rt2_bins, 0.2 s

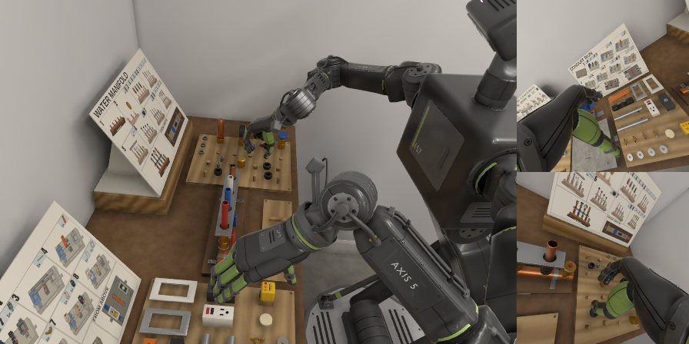R 458 -266 950, 1 0 -100, 82 -57 1, 39, tips 15 18 124, 24 72 125, 6 72 125, -10 40 65, -21 39 59. L 519 298 1113, 0 0 -100, -100 0 0, 96, tips 15 12 123, 21 -106 124, 4 -106 125, -13 -107 122, -28 -104 102. Base. Camera 584 650 1635, -11 -76 -64, -99 8 8

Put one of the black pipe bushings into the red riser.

0 113 98 114 128 129 107 165 128 129 128 128 128 128 128 128 128 128 128 128 128 128 128 128 128 128 128 128 128 0 128 128 128 128 128 128 128 128 128 128 128 128 128 128 128 128 128 128
